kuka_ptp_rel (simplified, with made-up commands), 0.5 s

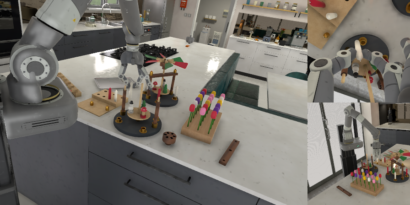R joints 6 28 38 114 -42 53 59, 514 201 161, 5 -3 -100, 90 -42 6, 7, tips 0 -16 175, 30 95 177, 0 15 177, -30 95 176. Torso joints 880. Base. Camera -23 -698 569, 56 71 -43, 82 -56 14

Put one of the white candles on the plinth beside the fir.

PTP_REL {A1 0.86, A2 3.48, A3 -3.32, A4 0.63, A5 -1.44, A6 -4.73, A7 0.96}
GRIP(0.0)
